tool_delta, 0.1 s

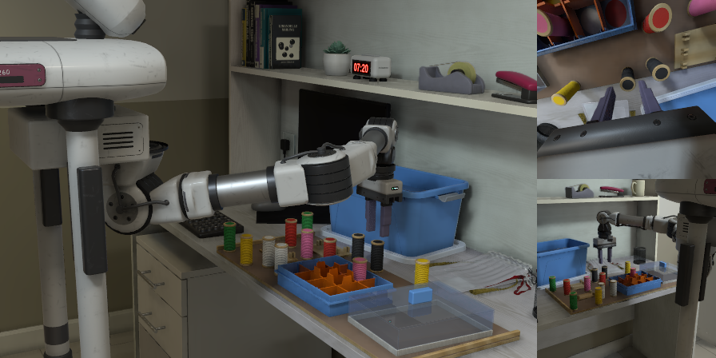R 256 467 1598, 1 100 0, -48 1 88, 41. Base. Camera 579, 0 22 98, 100 -1 0

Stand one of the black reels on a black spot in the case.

R496503507500499500500
